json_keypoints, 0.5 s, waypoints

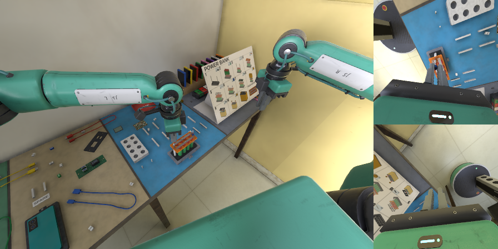R 437 -438 212, 0 0 -100, -99 14 0, 11. L 457 -92 141, 0 0 -100, 99 -14 0, 9. Base. Camera 130 -31 559, 65 -23 -73, -33 -94 0
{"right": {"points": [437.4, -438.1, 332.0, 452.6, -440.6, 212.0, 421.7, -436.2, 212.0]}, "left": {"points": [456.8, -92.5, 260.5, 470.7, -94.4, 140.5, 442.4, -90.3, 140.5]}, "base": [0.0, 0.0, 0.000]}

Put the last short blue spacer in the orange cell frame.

{"right": {"points": [436.3, -436.7, 333.3, 452.9, -438.8, 213.4, 421.9, -434.4, 213.1]}, "left": {"points": [455.7, -92.6, 250.5, 466.5, -93.8, 130.6, 446.7, -90.9, 130.4]}, "base": [0.0, 0.1, 0.000]}
